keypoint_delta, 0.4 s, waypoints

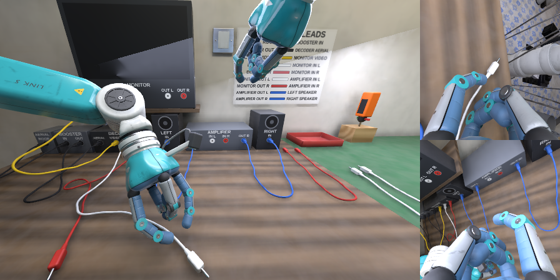R 79 -22 315, -26 76 60, 30 65 -69, 0, tips 0 18 96, 15 0 123, 0 -16 68, -15 0 123. L -51 201 156, 47 77 -44, 56 -64 -53, 0, tips 0 -17 96, 15 0 123, 0 16 68, -15 0 123. Base. Head 0 20. Camera 1061, 0 35 94, 100 0 0

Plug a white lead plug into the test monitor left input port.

R500500500t500506489i500500500m500499509r500500500 L521517480502499500502499500t500494489i501500500m500500509r500500499 B500500500
